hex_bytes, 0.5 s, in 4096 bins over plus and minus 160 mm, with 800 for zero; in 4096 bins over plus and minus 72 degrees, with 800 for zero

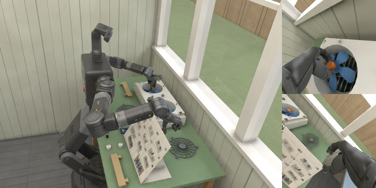R 210 858 996, 0 100 0, 85 0 52, 47, tips 15 16 124, 24 77 126, 6 77 125, -10 40 66, -22 39 59. L 171 1105 1829, 1 100 -1, -35 0 -93, 37, tips 15 -21 124, 23 -73 125, 7 -73 125, -10 -41 66, -21 -40 59. Base. Camera 2006, 4 54 84, 100 -6 0

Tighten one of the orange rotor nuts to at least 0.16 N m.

8078017FC80080080082E8008008008008008008008008008008008008008008007F57FE7FF8077FD7CA9DF80080080080080080080080080080080080080680E812800800800
